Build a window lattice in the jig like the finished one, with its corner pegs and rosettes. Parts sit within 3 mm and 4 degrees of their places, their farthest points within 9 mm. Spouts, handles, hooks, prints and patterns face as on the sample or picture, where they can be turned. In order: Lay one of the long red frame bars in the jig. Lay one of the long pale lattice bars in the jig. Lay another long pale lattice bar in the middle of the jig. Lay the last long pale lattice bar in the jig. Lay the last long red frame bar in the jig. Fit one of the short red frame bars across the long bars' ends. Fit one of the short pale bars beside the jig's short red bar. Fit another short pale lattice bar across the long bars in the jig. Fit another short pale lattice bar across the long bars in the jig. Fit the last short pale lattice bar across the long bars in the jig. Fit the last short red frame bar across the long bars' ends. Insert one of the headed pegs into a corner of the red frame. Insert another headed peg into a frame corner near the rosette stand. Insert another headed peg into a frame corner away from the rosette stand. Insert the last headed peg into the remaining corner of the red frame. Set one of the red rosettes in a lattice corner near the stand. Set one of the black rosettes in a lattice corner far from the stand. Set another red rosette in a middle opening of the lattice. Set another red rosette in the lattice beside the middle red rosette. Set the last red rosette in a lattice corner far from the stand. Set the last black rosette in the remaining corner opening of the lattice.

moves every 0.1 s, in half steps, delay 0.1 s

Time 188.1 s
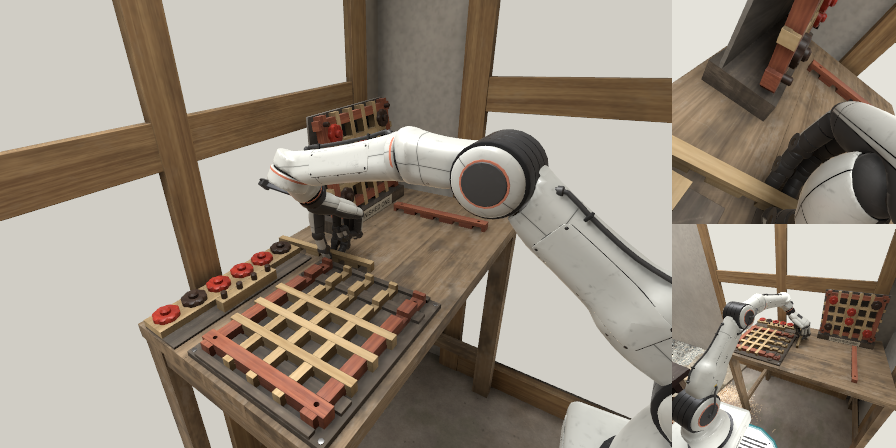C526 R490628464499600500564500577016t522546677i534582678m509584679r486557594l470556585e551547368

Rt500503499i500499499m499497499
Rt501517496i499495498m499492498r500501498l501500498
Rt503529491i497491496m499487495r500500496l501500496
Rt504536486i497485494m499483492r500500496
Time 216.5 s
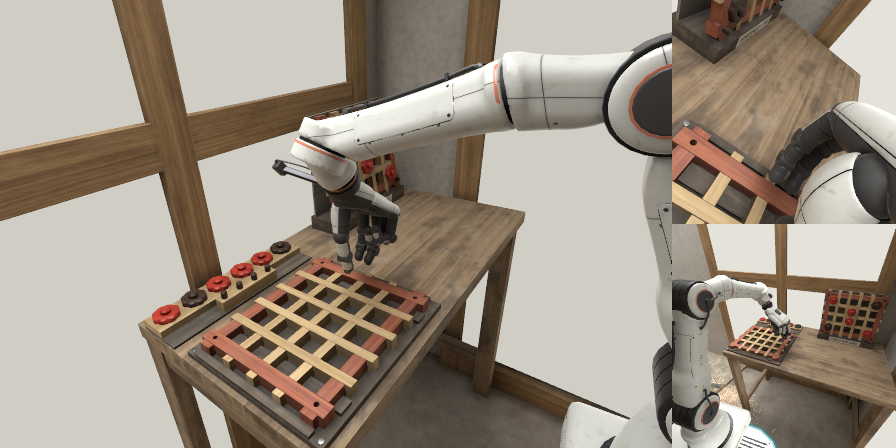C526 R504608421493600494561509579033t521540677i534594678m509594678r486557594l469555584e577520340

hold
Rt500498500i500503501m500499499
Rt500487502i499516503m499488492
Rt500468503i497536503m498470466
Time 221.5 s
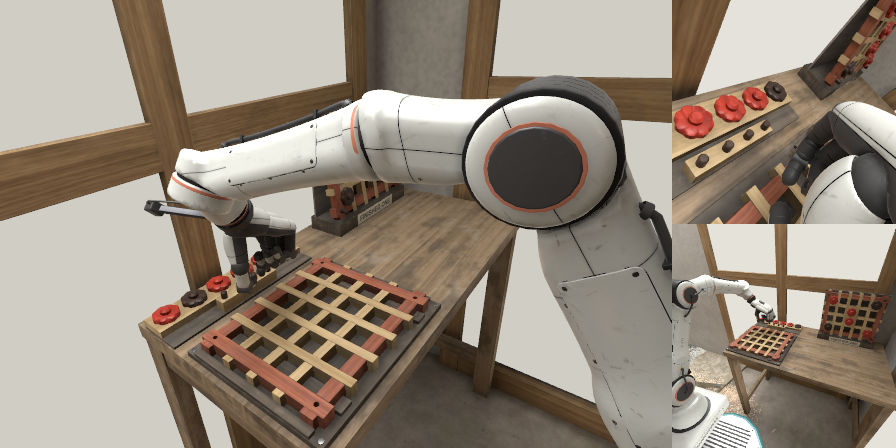C526 R451611408499600500520500598009t524544655i525589657m509561606r486557594l469555584e537527321

R437506531509468501500
R440506531508468503500
R444510528508470503500
R454512523508476503500
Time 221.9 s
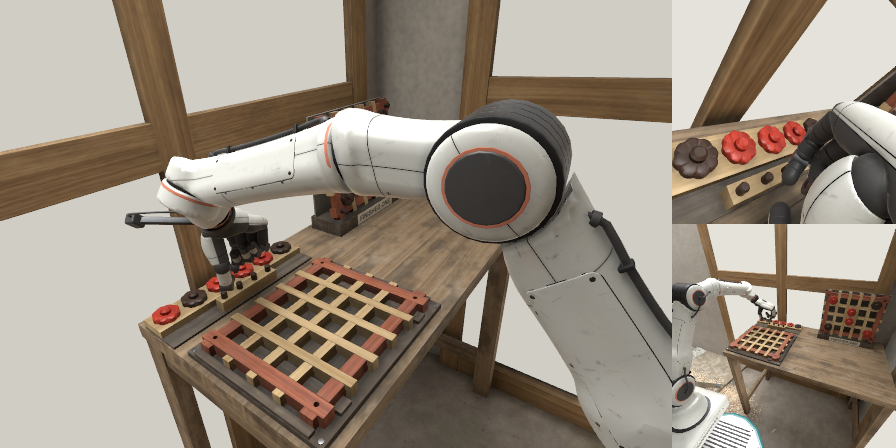C526 R437614415500600505496495600009t524544655i525589657m509561606r486557594l469555584e531532325

R471520515505484503500
R487526509502492504500
R498518503
R500504500
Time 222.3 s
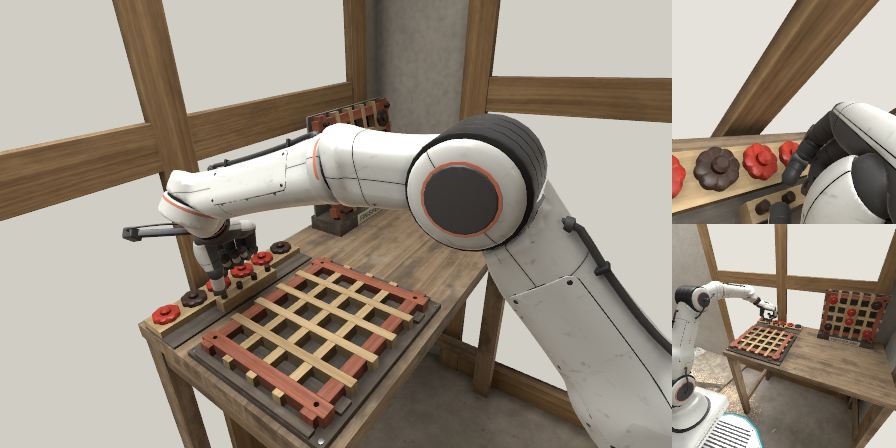C526 R433619417498600507488493599009t524544655i525589657m509561606r486557594l469555584e529534327

R501496498502500501500
hold
hold
R501512498497500501500
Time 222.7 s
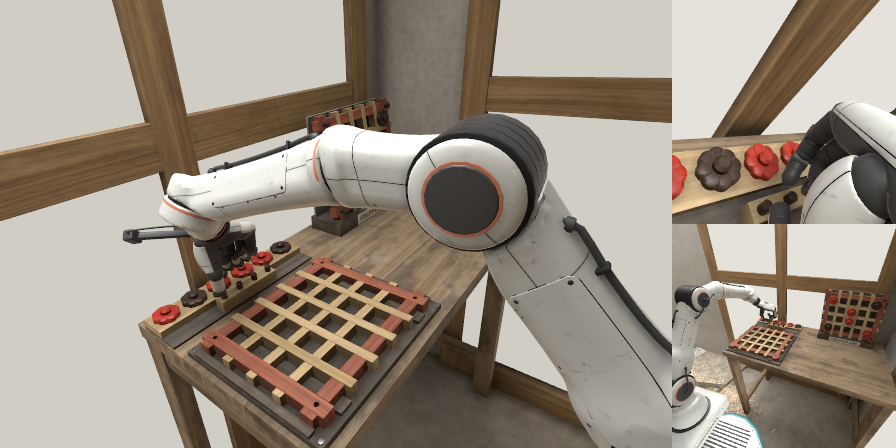C526 R433618417498600508488492599009t524544655i525589657m509561606r486557594l469555584e529533326

R500526496
R501530498
R501526498499500502500
R501520498
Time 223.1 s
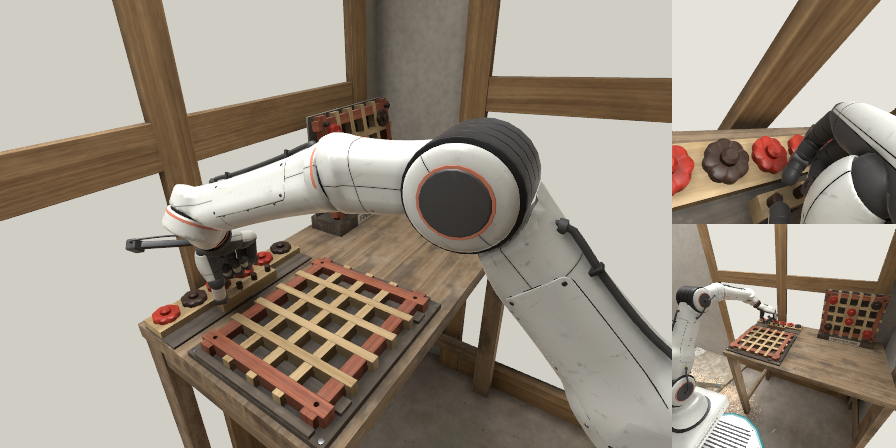C526 R433625417498600506488494599009t524544655i525589657m509561606r486557594l469555584e528535327

R501516498
R501508498
hold
hold
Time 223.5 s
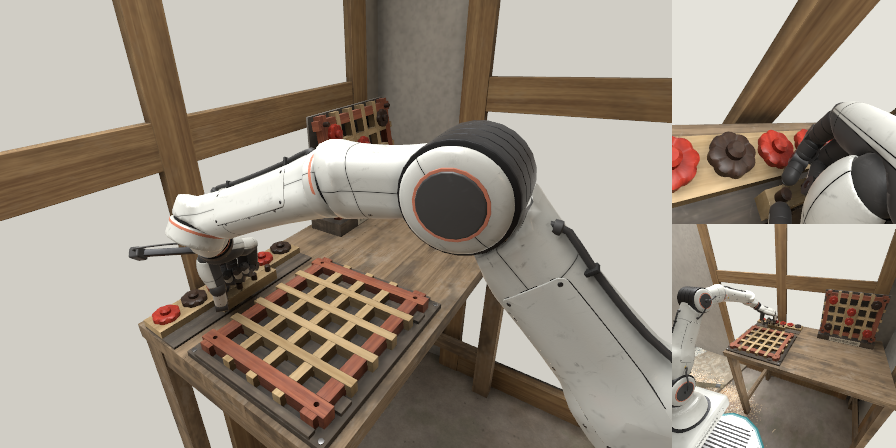C526 R432627417497600506488494599009t524544655i525589657m509561606r486557594l469555584e527535327

Rt500503500i500497500
Rt500505500i500494500
Ri501494500
Rt500503500i501494499
Rt500503500i501494499
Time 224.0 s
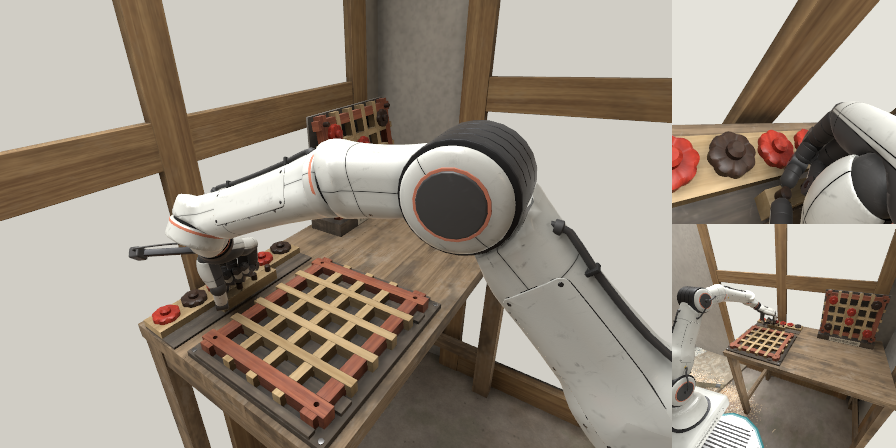C526 R432627417497600506488494599001t524549655i526582657m509561605r486557594l469555584e527535327

Ri500494500
Rt500499499i500499499r500500499l501500500
Rt500501498i500498498m500500497r500501497l501500498
R503498499t501503498i501497497m500499495r500500496l501501496
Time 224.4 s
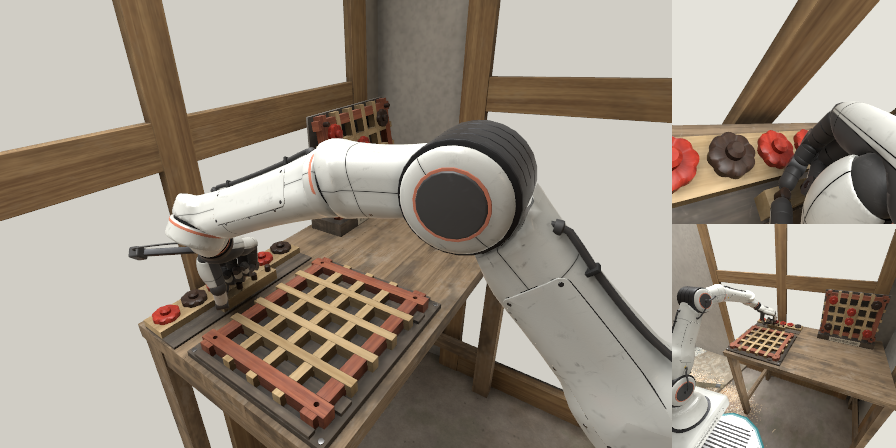C526 R432627417497600506488494599001t524549654i526581656m509561604r486557592l470556583e527535327

R503488499r500500496
R502478501t501504499i501496499m500500495r500500496l501501496
R500474500m500500495r500500496l501501497
R501474498t500504499r500500496l501501497
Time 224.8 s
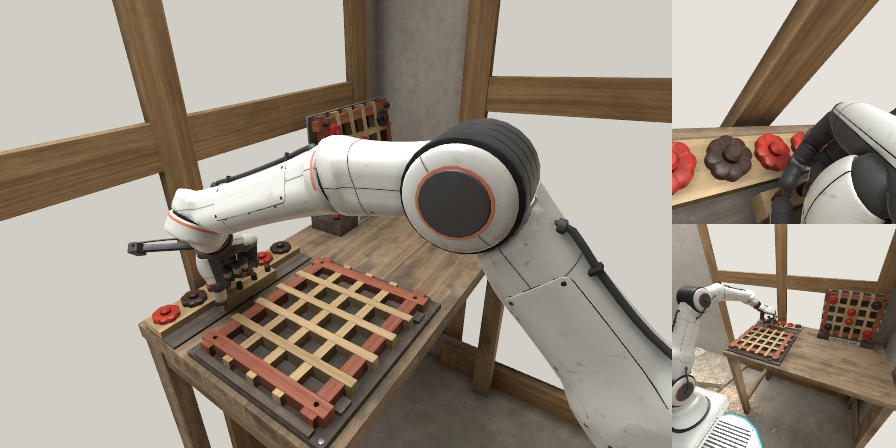C526 R432623417497600506488494599000t525550654i526580657m509561597r486557587l470557578e528534327

R501466498i500496498m500500496r500501496l500501497
R506458494m500500496r500501496l500501497
R523464472
R542476449t501505498m500501496r499501496l500501497
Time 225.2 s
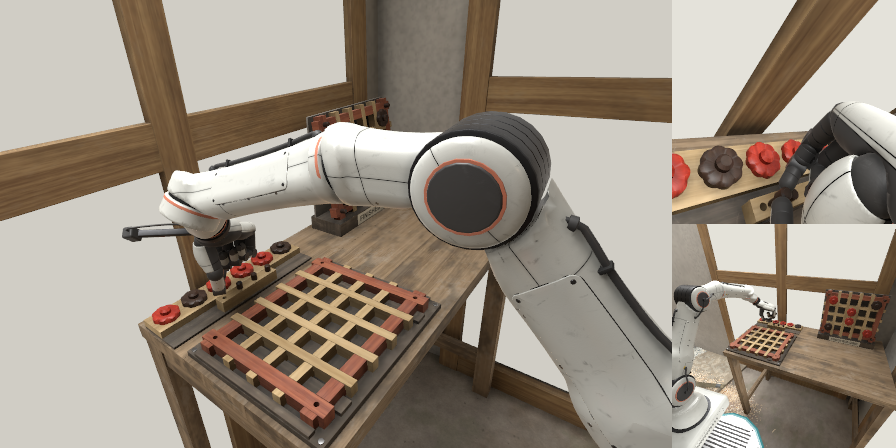C526 R434616414497600506488494599000t524550654i526580657m509561593r486558583l470558575e531531324

R555488433
R563496424
R564498418m500502498r500502498l500501499
R565498421
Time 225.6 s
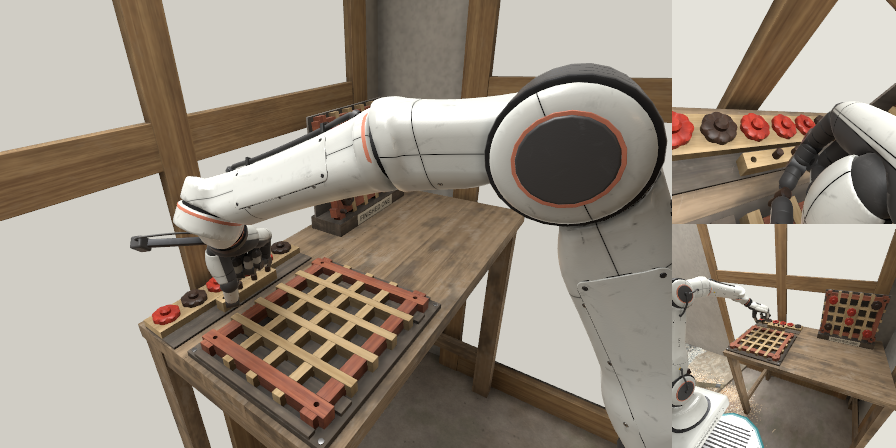C526 R448615395496600507488493599000t524550654i526580657m509563590r486559580l469560573e545521314

R564500418
R563500419
R564500418
R565500421
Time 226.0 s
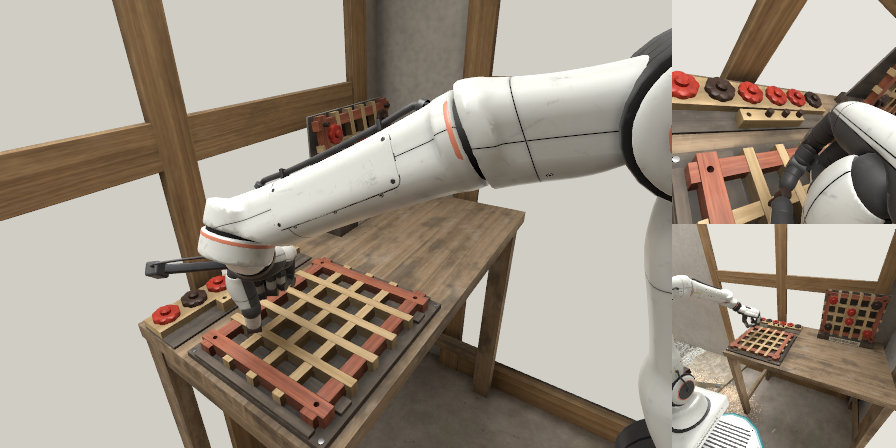C526 R460615380496600507488493599001t524550654i526580657m509564589r486560580l469560572e560515304

R565500421
R565500421
R566500419
R562500421
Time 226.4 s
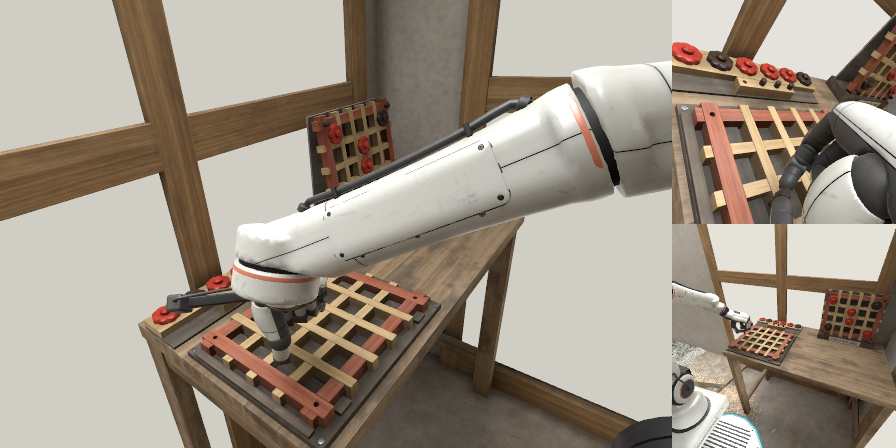C526 R476615360496600507488492599001t524550654i526580657m509564589r486560580l469560572e576514296

R557500425
R551502435
R538510455
R521516475
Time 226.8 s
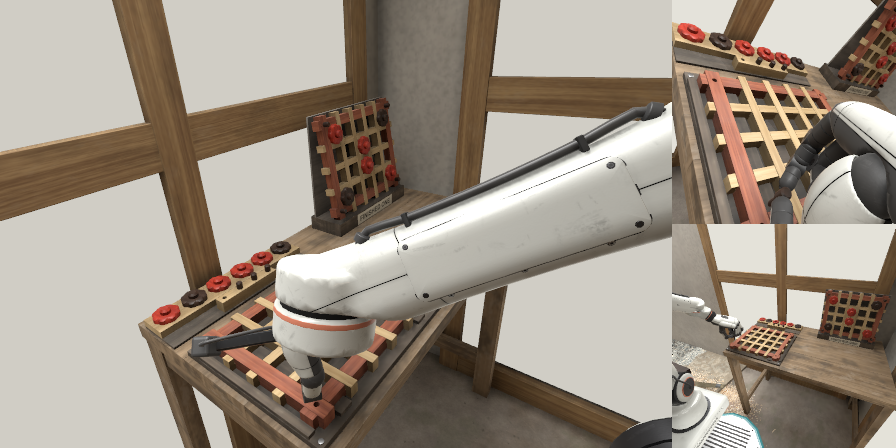C526 R485616347496600507488493599001t524550654i526580657m509564589r486560579l469560572e590515294

R508512488
hold
R502500501
hold
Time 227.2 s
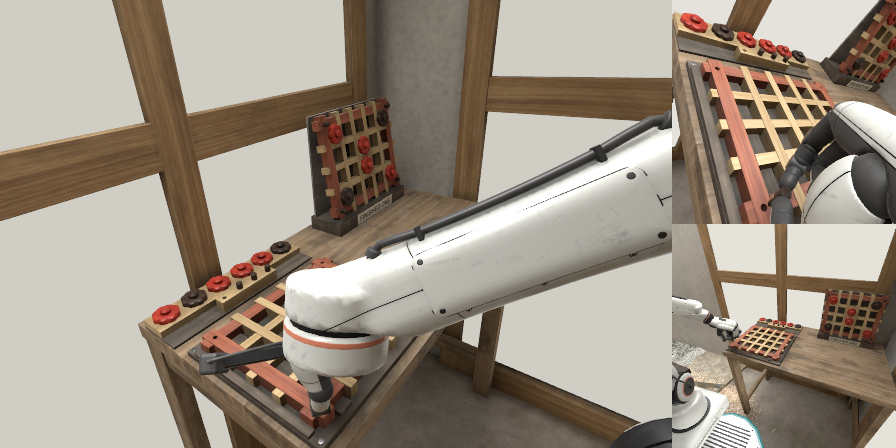C526 R486617346497600506488494599001t524550654i526580657m509564589r486560579l469560572e590515294

R500502500
R500508500501500498500
R500514500504498498500
R500514500
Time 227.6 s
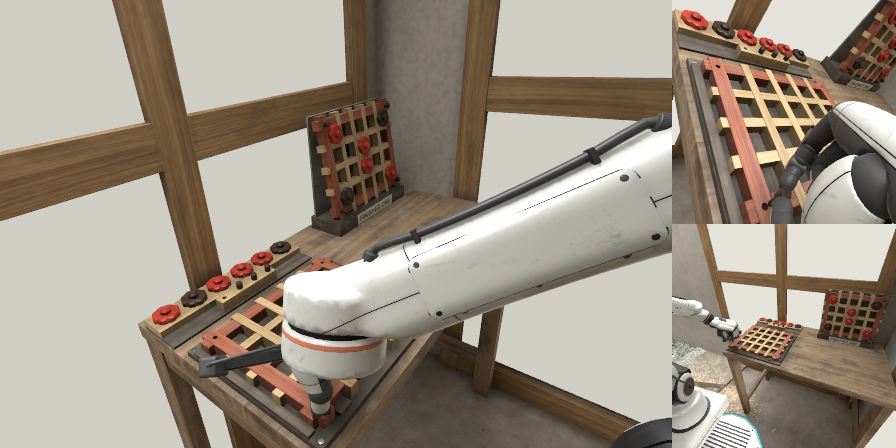C526 R485619346498600507487493599001t524550654i526580657m509564589r486560579l469560572e589514294

R500508500500500500500
R502506501
R502504501
R502502501
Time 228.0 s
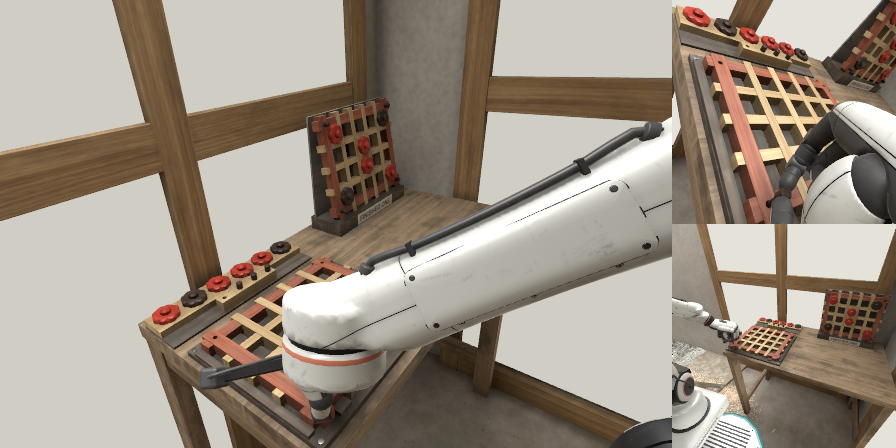C526 R485621346498600507487493599001t524550654i526580657m509564589r486560579l469560572e588514295

R500502500
hold
hold
R502500501
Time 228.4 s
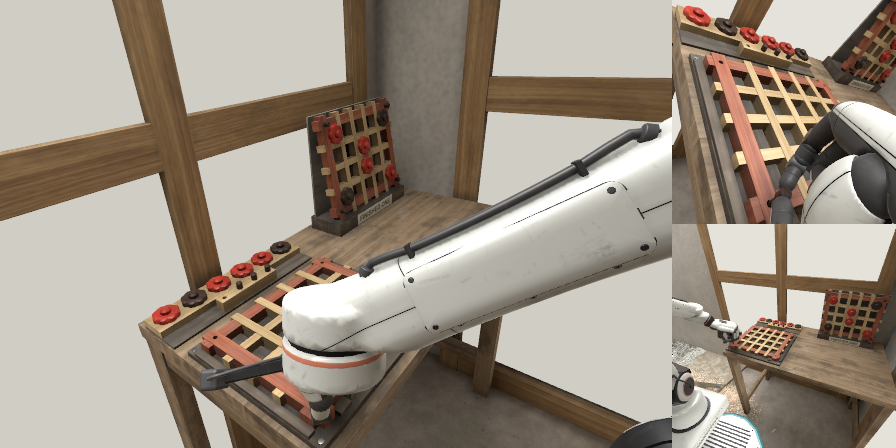C526 R485621346498600507487493599001t524550654i526580656m509564589r486560579l469560572e587514295

hold
hold
R502502501
R502504501
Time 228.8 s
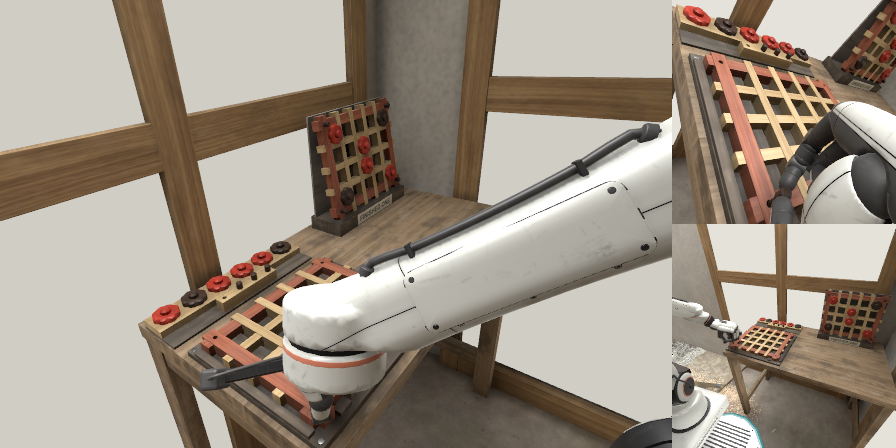C526 R485621346498600507487493599001t524550654i526580656m509564589r486560579l469560572e587514295

hold
R500504500
hold
Rt501504499i501495498r499501500
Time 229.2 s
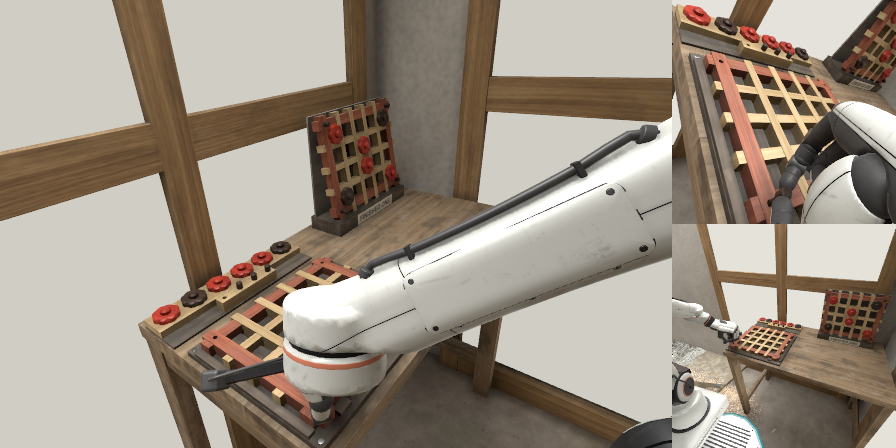C526 R485622346498600507487493599001t524550654i526580656m509564589r486560579l469560572e587514295

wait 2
Rt500502499i500498499
Rt500500499i499500500r501500500
Rt500499500i500501500
Rt500498500i500502500
Rt500498500i500502500
R502500501t500497500i500503500
Rt500496501i499506500m500499506r499499502l501497503
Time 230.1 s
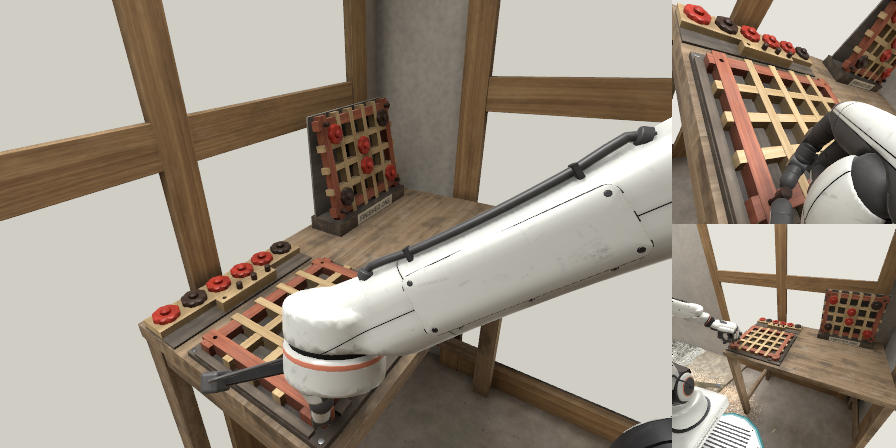C526 R485622346499600507487493599006t524547654i526584657m509564589r486560580l469560573e587514295

Rt500498501m500499508r499497509l500498504
Rm500499508l501497508
Rm500500509r500499505l500499505
Rm500499507r500500503
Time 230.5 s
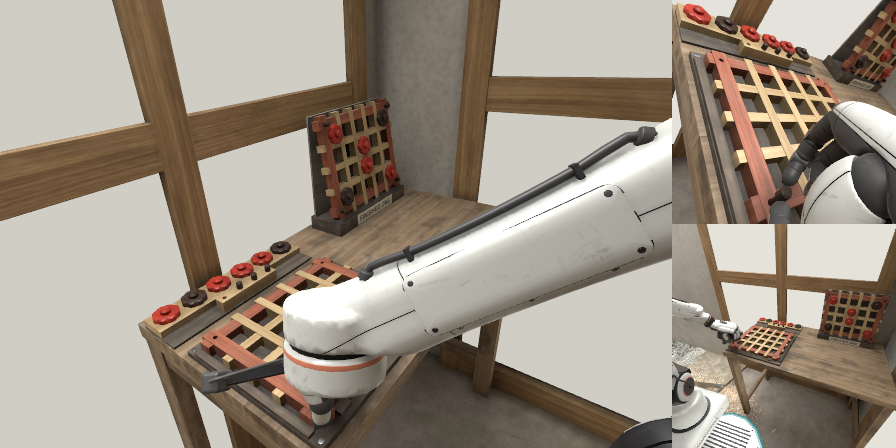C526 R485622346498600507487493599009t524545655i525589657m509562600r486557588l469556580e587514295

Rm500499505r500500503l500500502
R500494500m500500503l501500502
R500484500r500500503l501500502
R502476501t500505500i501495500m500501502r500500503l501499503
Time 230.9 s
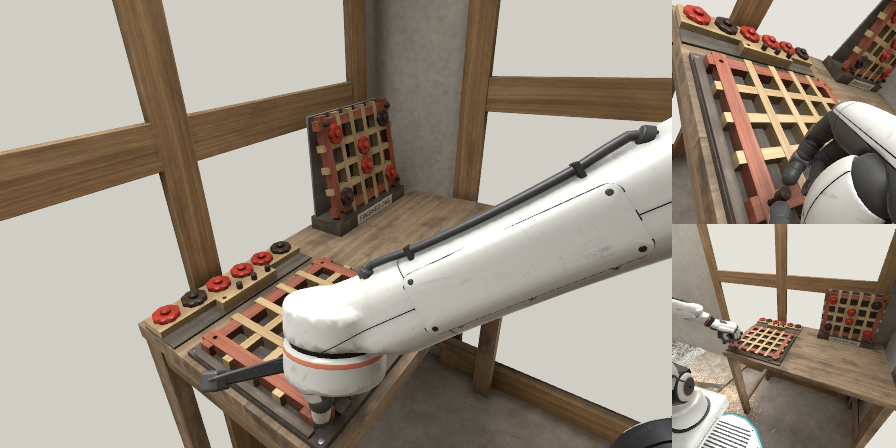C526 R485620346498600507487493599009t524545655i525589657m509562604r486557591l469556582e588514295

R502474501
R500480500497500501500i500495500
R500490500t500503500i500495500
R502498501i500495500
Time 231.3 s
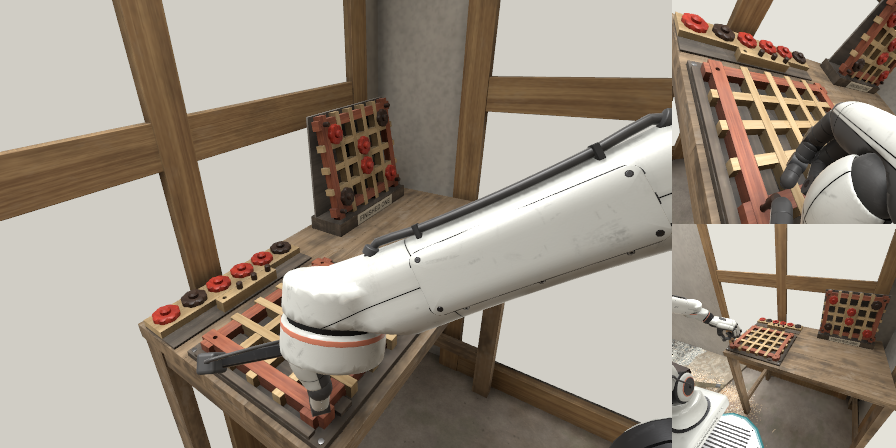C526 R485616346498600506487494599001t524550655i525583657m509562605r486557594l470555584e590515294

Rt500503500i501495500
R502502501t500503500i501495500
Rt500504500i501495500
R502504501t500504500i500495500
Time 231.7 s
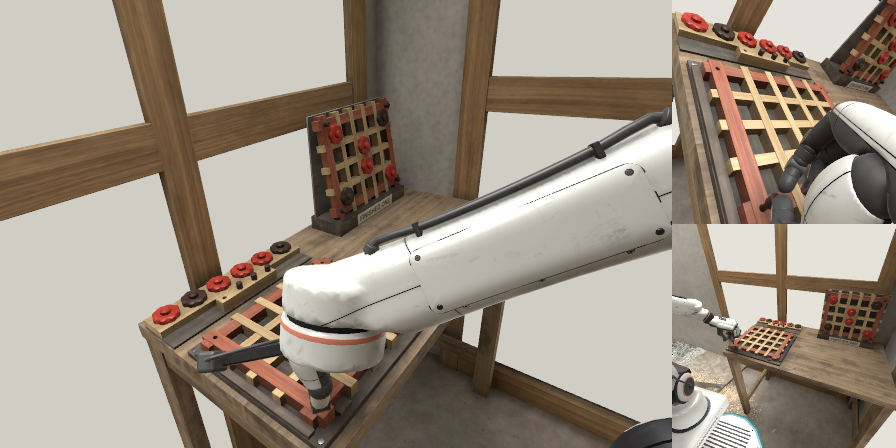C526 R485617346498600506487494599000t524554655i527576657m509562605r486557594l470555584e590515294

R500508500t500504500
R502512501t500504500
R502516501t500502499i500497499
R503520502t501508495i502491495m500500497r500500497l500500498
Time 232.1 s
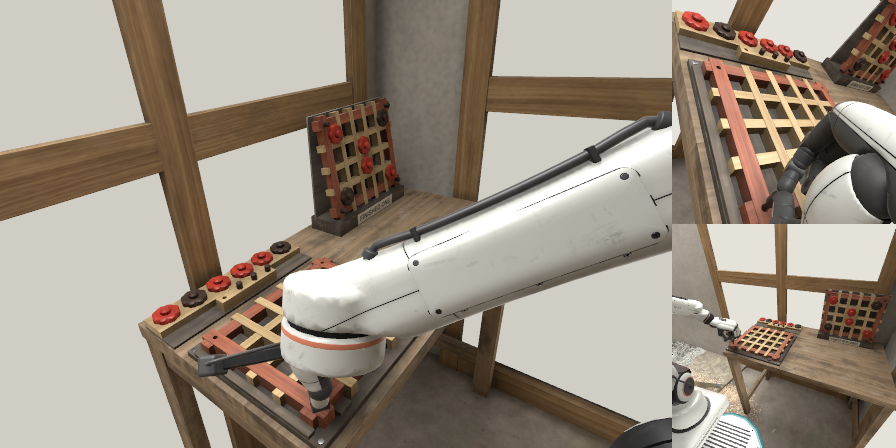C526 R485618346498600506487494599000t524557654i527574656m509562605r486557594l470555584e589514294

R504524500t502515492i503484491m500499495r500500496l501501496
R504528500t503518490i504482489r500500496
R504534500m500500495r500500496l501501496
R503536502t503517492m500500495r500500496l501501497
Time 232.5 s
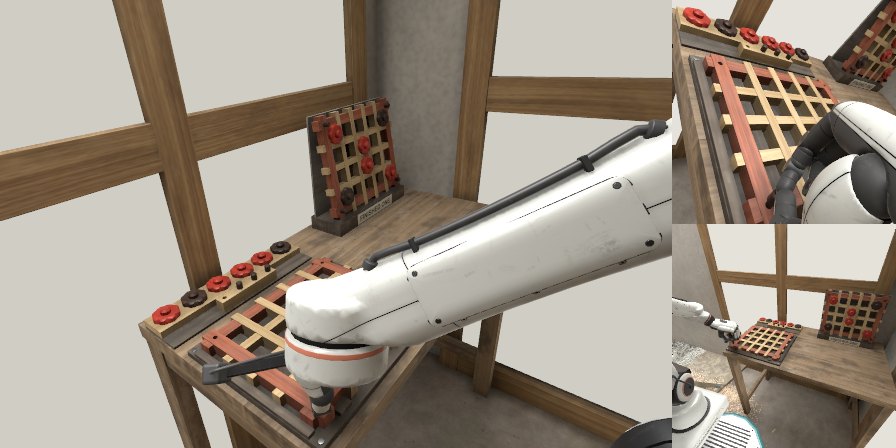C526 R485621346497600506487493599000t524558652i527572654m509561600r486557589l470556580e588514294

R503540502r500501496l501501497
R502534501m500500496r500501496l500501497
R501530498m500500496r500501496l500501497
Ri503484492m500500496r500501496l500501497
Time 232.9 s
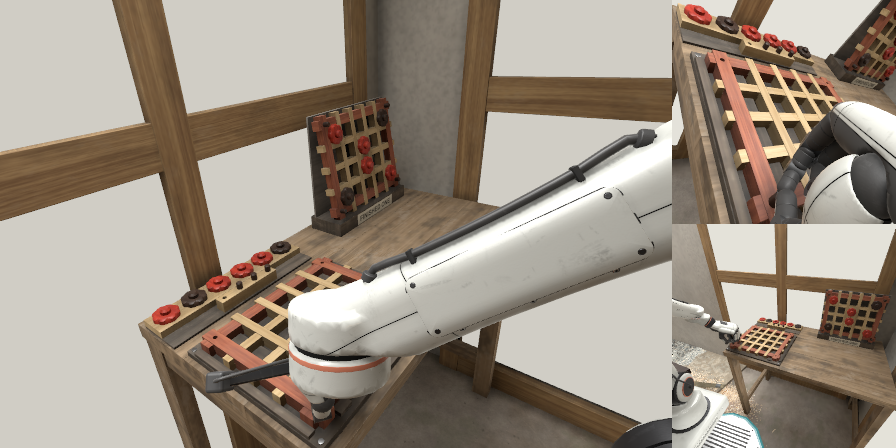C526 R485623346496600506487493599000t524558651i527572654m510562594r486558584l470558575e587514295

R509528501m500500496r500501496l500501497
Rm500501497
R507528504r499502498l500501498
R504528505m500502498
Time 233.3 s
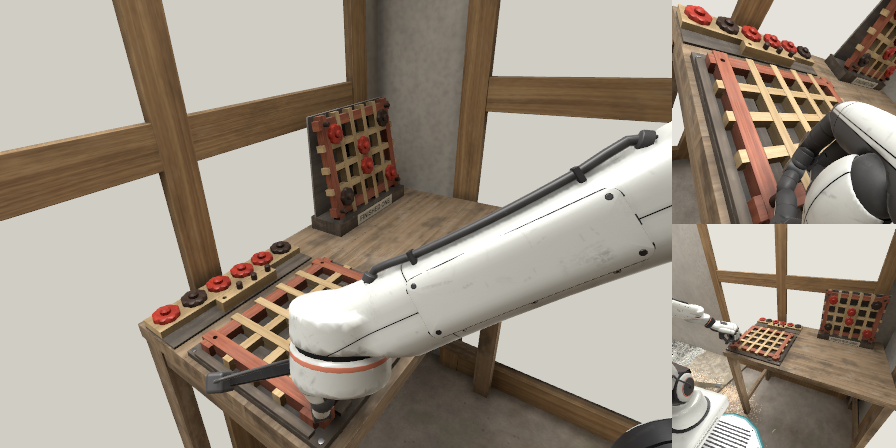C526 R485623347496600506487493599000t524558651i528572654m510563590r486559580l469559573e587514295

Rr499502499
R505528503
Rr500501499
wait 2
R505506503
R506486502
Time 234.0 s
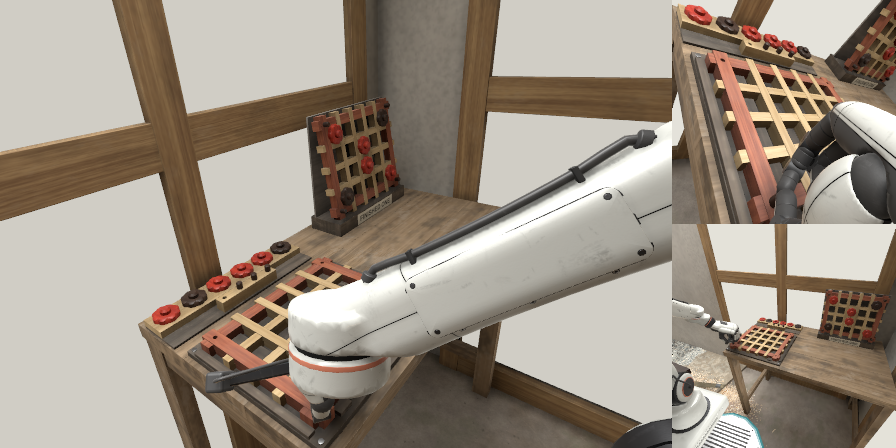C526 R485623347498600506487494599000t524558653i527572655m510564589r486561579l469560572e587514294

R503470502
R500460500i503483489
R500474500
R500490500t503517491
